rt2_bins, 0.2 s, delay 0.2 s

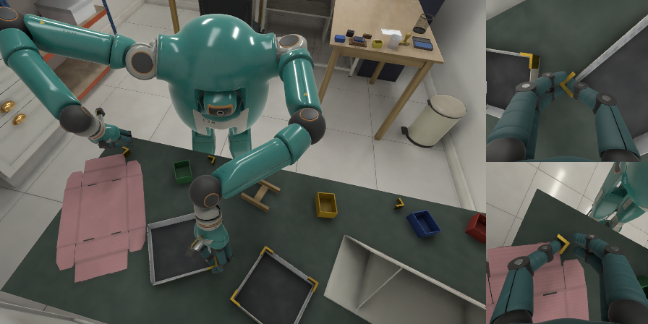R 213 -349 58, -41 12 -90, -15 97 19, 18, tips 0 -19 146, 12 17 147, -12 17 146. L 639 -40 54, 39 2 -92, -54 -80 -25, 0, tips 0 7 145, 12 -8 146, -12 -8 146. Base. Camera 827 -8 749, -59 8 -80, 9 100 4

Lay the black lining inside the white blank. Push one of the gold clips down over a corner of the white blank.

0 128 128 128 128 128 128 218 128 128 128 128 128 128 128 128 128 124 124 127 128 128 128 255 128 128 128 128 128 128 128 128 128 128 128 128
